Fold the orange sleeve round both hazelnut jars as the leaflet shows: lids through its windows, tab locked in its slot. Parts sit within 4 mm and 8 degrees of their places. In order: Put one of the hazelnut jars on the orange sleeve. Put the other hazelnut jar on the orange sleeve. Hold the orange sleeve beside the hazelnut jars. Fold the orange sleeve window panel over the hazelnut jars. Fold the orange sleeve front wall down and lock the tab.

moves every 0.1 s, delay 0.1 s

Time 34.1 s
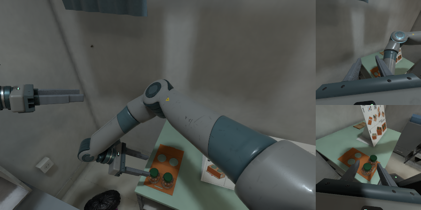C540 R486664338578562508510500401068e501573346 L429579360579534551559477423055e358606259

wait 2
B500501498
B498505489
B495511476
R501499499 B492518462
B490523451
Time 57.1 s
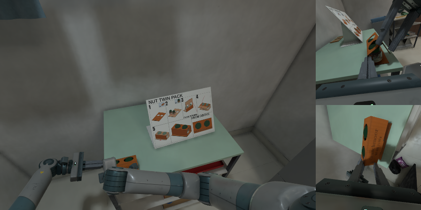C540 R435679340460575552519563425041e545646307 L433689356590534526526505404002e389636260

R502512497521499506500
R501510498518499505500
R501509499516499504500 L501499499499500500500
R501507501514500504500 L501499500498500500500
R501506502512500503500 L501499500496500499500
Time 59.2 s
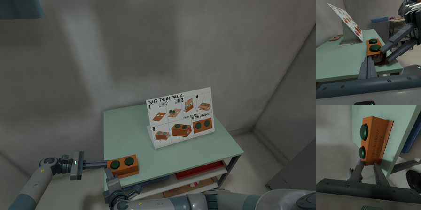C540 R435686341453546576512588454040e552652294 L433689356591534524526500403002e389635262

R500499503
R500499504
hold
R500498504
R500498505
hold
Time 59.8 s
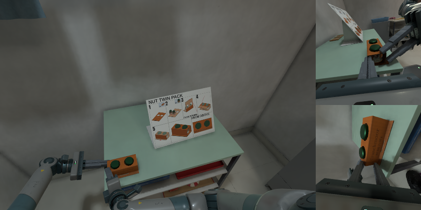C540 R435686342453546576512588454040e551652295 L433689356591534525526500404002e389635262

R500498505
R500498505
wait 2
R501498503
R501498501
R502497499
R502497497
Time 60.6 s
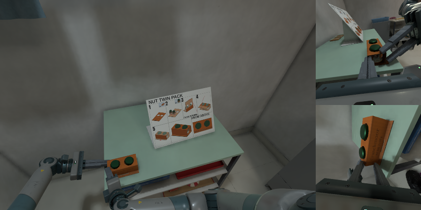C540 R435686342453546575512588454041e551652295 L433689357591534525527500404002e389635262

R502496495
R502496495
R502497496 L501499498500501500500
hold
hold
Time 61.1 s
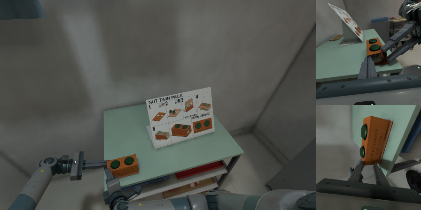C540 R436685340453546576512588454040e552653294 L433689356591534525526500403002e389635262

hold
R501500500
R500501501
R500502501
R500502502
R500502502
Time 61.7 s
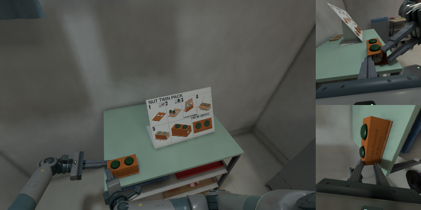C540 R435686340453545576512588455040e552653294 L433689356591534524526500403002e389635262

R500501502
R500500502
R500500503
hold
R500501504
hold
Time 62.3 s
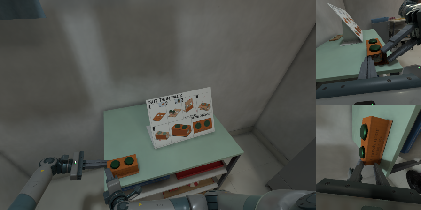C540 R435686341453545576512588455040e552653294 L433689356591534525526500403002e389635262

R500501504
hold
R500501505
R500501505
R500501506
R500501506
hold
R500500504
